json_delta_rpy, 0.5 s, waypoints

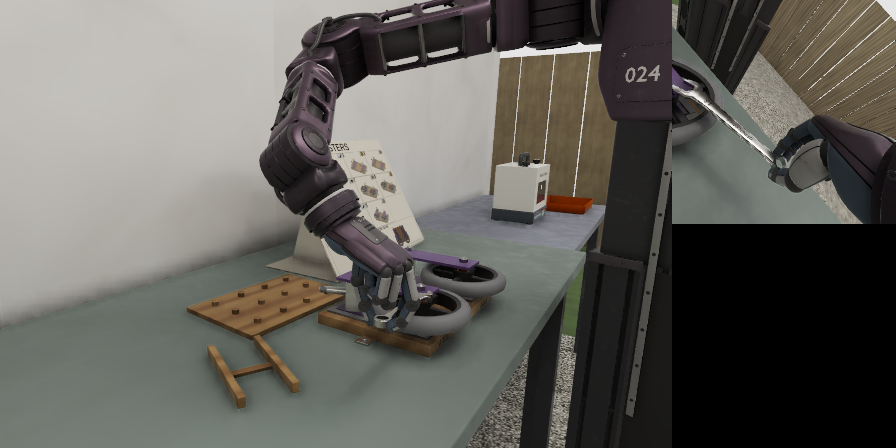R 383 -172 97, -1 3 -100, -43 90 3, 12, tips 13 26 104, 20 50 105, 6 51 105, -8 36 47, -18 36 43. Base. Camera 738 164 307, -63 -75 -21, -76 64 1

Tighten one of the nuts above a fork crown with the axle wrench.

{"arm": {"position": {"x": -10.9, "y": 10.2, "z": 0.4}, "rotation": {"roll": 0.0, "pitch": 0.0, "yaw": 5.5}, "grip": 0.01, "thumb": {"thumb_x": 2.4, "thumb_y": 18.2, "thumb_z": -6.1}, "index": {"index_x": -1.9, "index_y": -9.8, "index_z": -3.8}, "middle": {"middle_x": -0.7, "middle_y": -8.0, "middle_z": -3.2}, "ring": {"ring_x": -0.2, "ring_y": -0.6, "ring_z": -0.4}, "little": {"little_x": 0.3, "little_y": 0.0, "little_z": 0.0}}, "base": {"forward": -0.2, "left": 0.0, "turn_left": 0.0}}
